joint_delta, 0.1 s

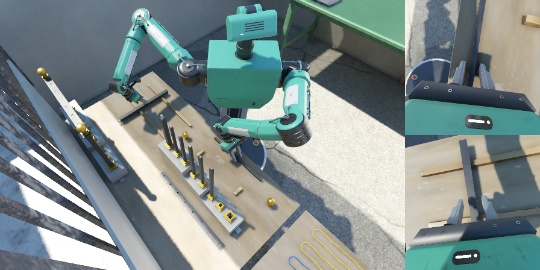R joints 73 141 -101 126 -78 91 26, 25 -553 73, -35 36 -86, 71 70 0, 40. L joints 106 -10 -123 123 -98 82 -4, 350 0 17, 35 35 -87, 71 -71 0, 30. Torso joints 590. Base. Camera 939 -102 1121, -54 -7 -84, -7 100 -3

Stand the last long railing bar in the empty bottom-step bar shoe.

R500500500500500500501500 L499500499499500500499470 B500500500
